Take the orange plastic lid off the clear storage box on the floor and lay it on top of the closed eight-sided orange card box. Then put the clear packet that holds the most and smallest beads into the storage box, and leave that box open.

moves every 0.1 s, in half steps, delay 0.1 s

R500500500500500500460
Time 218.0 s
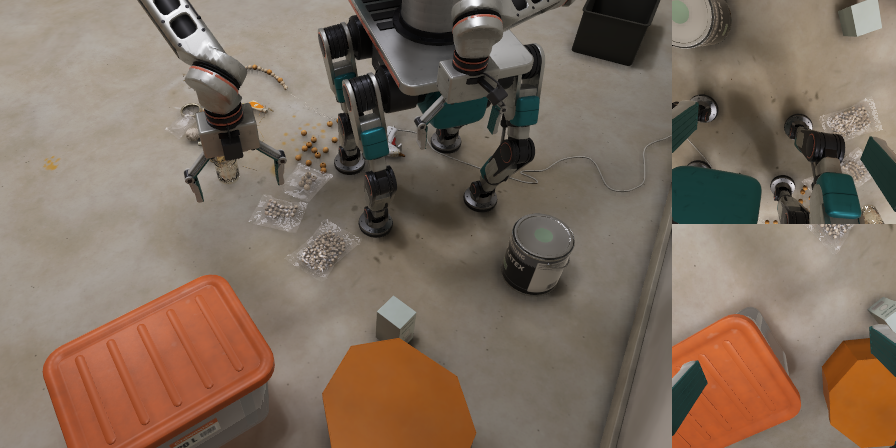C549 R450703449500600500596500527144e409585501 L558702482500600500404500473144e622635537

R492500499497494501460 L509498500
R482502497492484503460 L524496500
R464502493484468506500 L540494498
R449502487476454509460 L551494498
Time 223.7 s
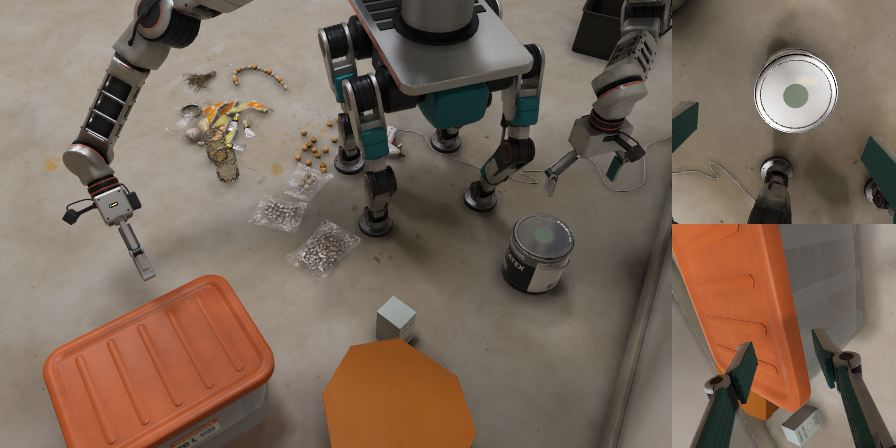C549 R394749435540568438463573557055e419643502 L630735478500600500404500473144e669677553

R516528479
R518532473
R519536471
R519538471
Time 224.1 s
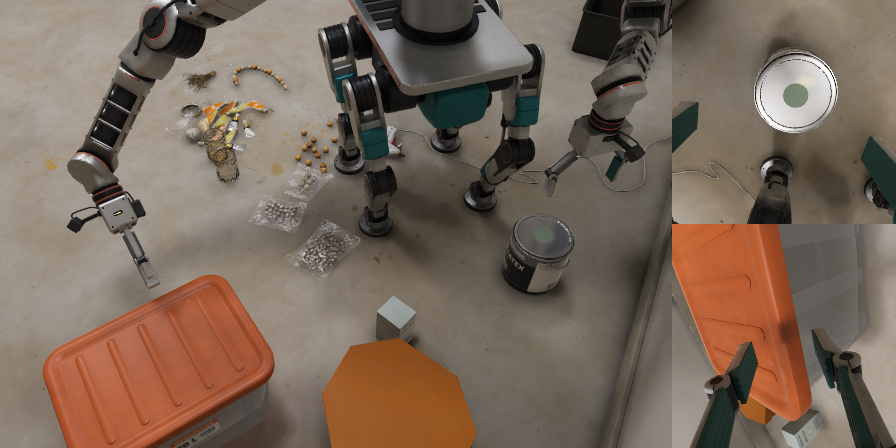C549 R397754431540568438463573557055e423649496 L630735478500600500404500473144e669677553

R517532475
R514526478
R510518487
R507512490
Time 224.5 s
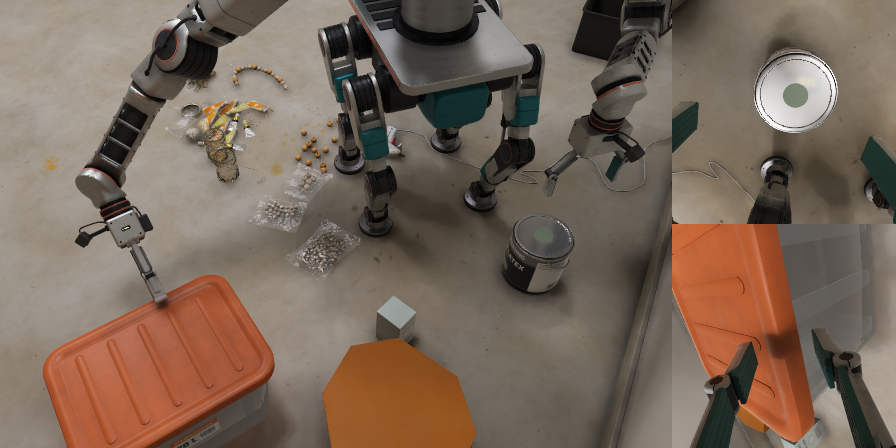C549 R400759426540568438463573557055e429654488 L629735478500600500404500473144e669677553

hold
hold
R500502500
R500502500500500500460
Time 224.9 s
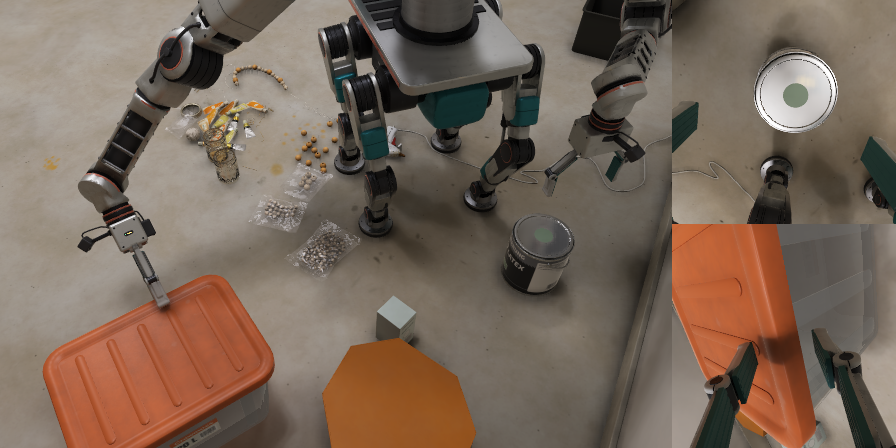C549 R401760425540568438463573557055e430655487 L630735478500600500404500473144e669677553

R500502500500500500460
R499500502500500500460
R499500502500500500460
R499500502502500501490
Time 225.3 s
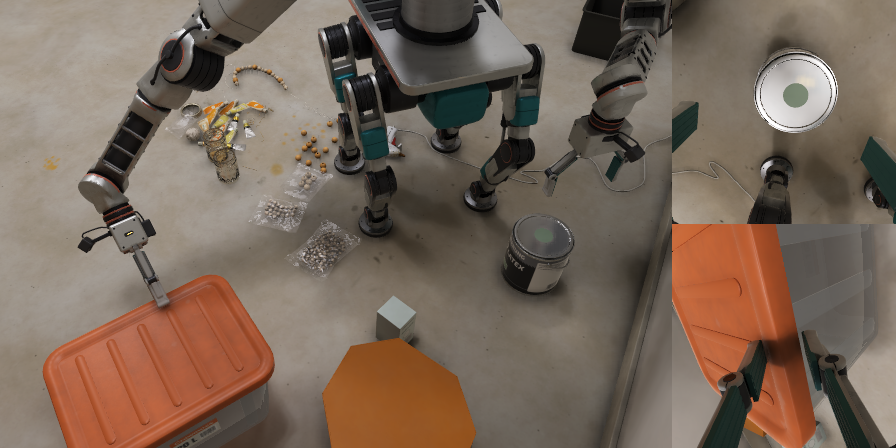C549 R401760425540568438463573557031e430655486 L630735478500600500404500473144e669677553

R499500502502500501490
R499500502502500501490
hold
R497500503
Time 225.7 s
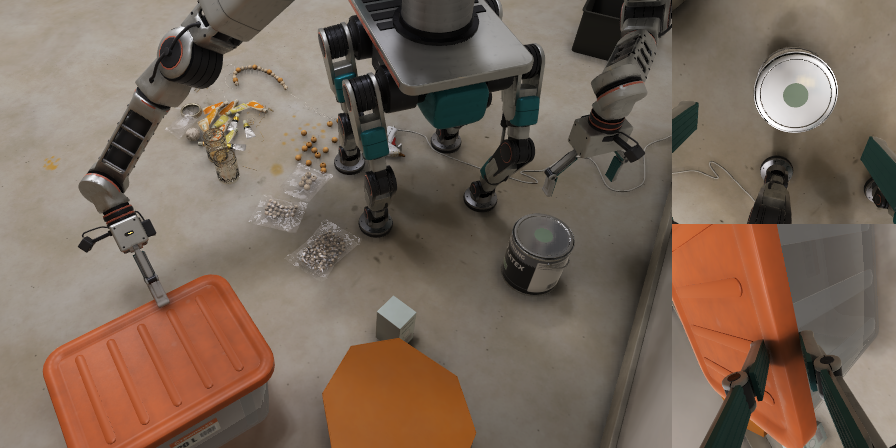C549 R401760425539568438463573557031e429655488 L629735479500600500404500473144e669677553

R490490513505500504500
R483478525508500506500
R476468535514500508500
R480460526516500509500
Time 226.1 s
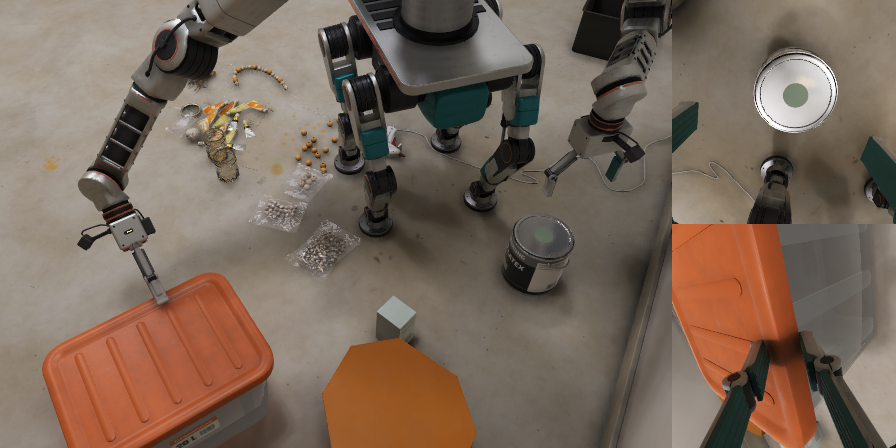C549 R399758428538572442461570560031e423648496 L629735478500600500404500473144e669677553

R487458514518502510500
R495468507 L500500500
R499480502507504503500
hold
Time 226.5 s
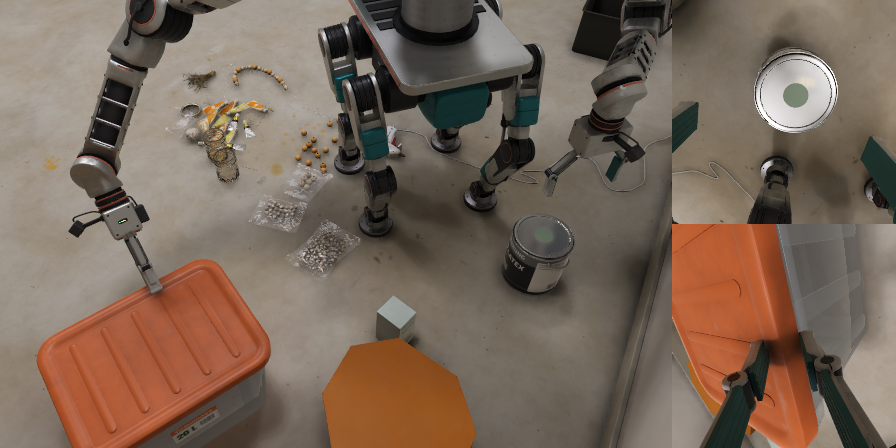C549 R398752430534578447457563565031e416637501 L630735478500600500404500473144e669677553

hold
hold
R499494502499500497500
R499486502497500497500
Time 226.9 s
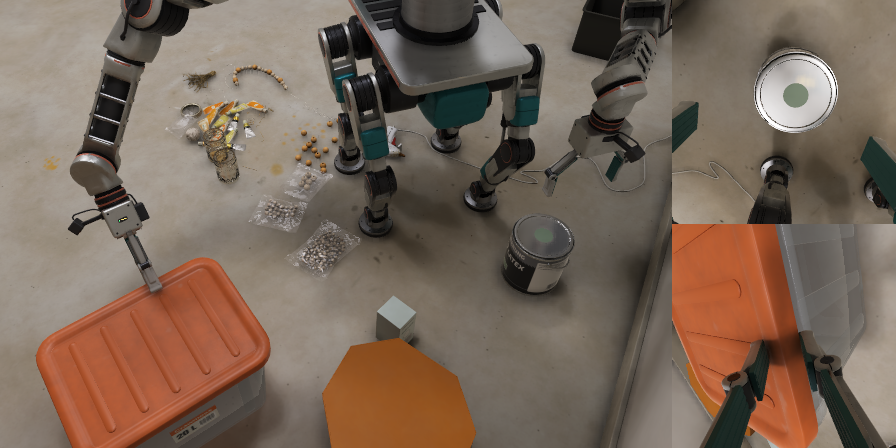C549 R398752430533578447457562566031e415636502 L630735478500600500404500473144e669677553

R498474504493500495500
R499464502489500495500
R499464502489500495500
R499468502489500495500
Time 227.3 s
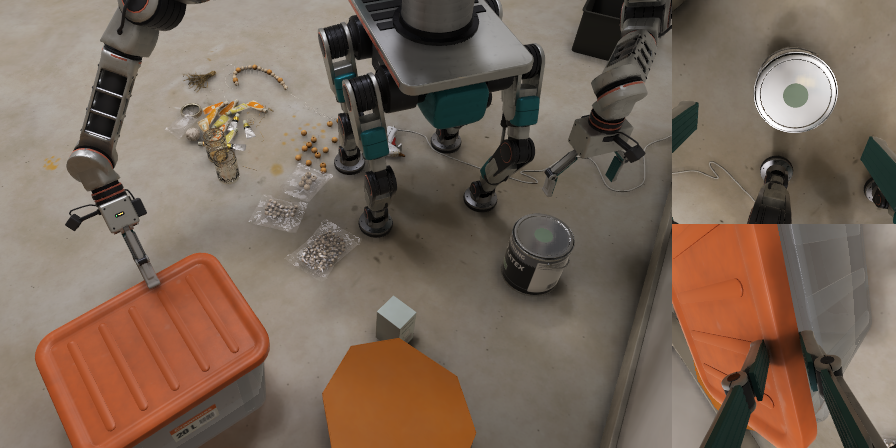C549 R397748431535576445459565564031e414633504 L630735478500600500404500473144e669677553

R500476500
R502482501491498496500
R503490499
hold
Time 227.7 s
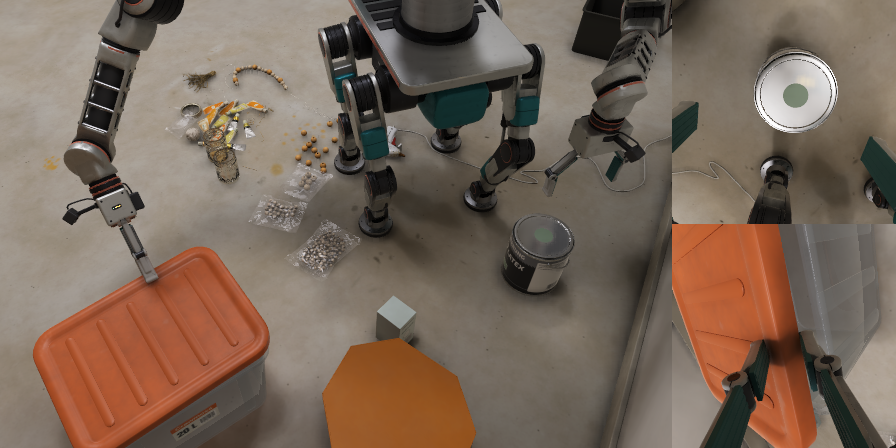C549 R397744431537574443460568562031e413632505 L630735478500600500404500473144e669677553

R499496497
hold
hold
R509484500496500500500
R519472497492500503500
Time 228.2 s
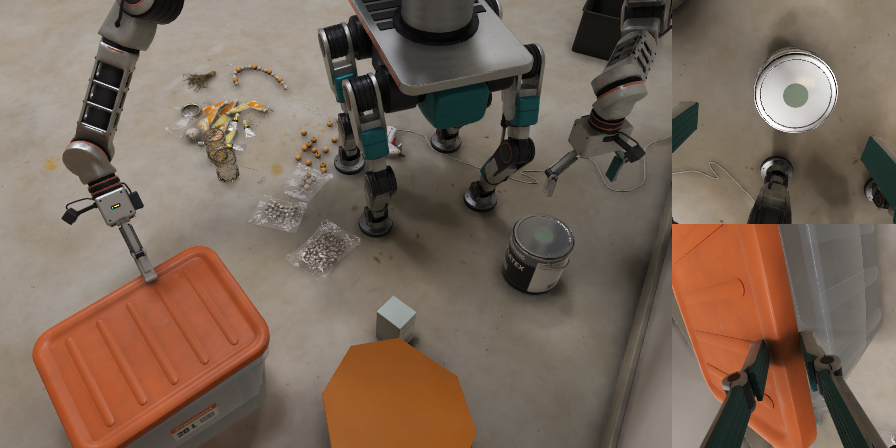C549 R397744431537574443460568562031e413631506 L630735478500600500404500473144e669677553

R537456496489500504500
R555450493486500503500
R580458487
R600472480492500499500
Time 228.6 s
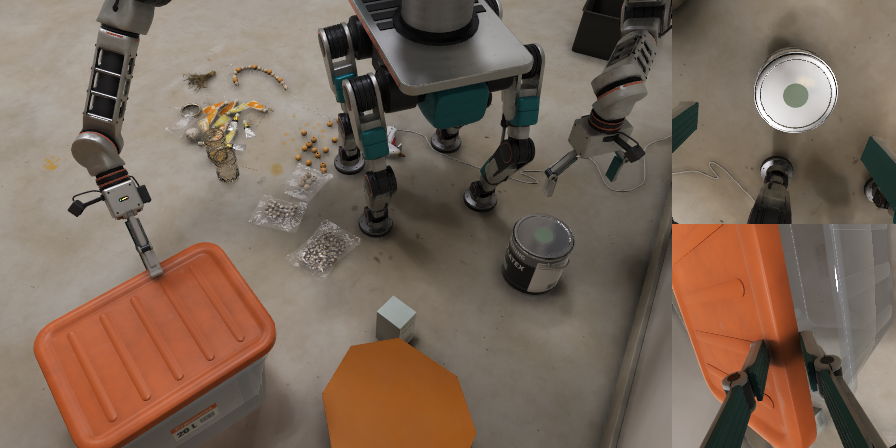C549 R405737430534572439458570559031e411623514 L630735478500600500404500473144e669677553

R612486477494500498500
R617492477494500498500
R617492477
R616494478
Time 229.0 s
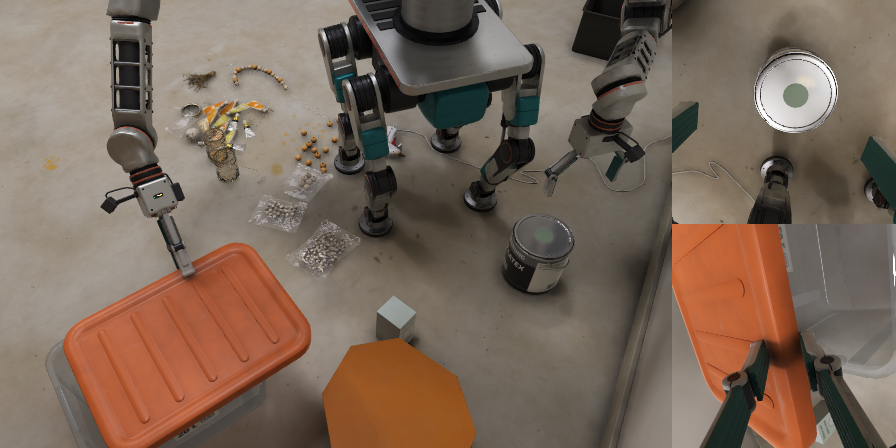C549 R427735425533571437459570558031e411622518 L630735478500600500404500473144e669677553

R616494478495500496500
R617496477
R619496477
R619496477
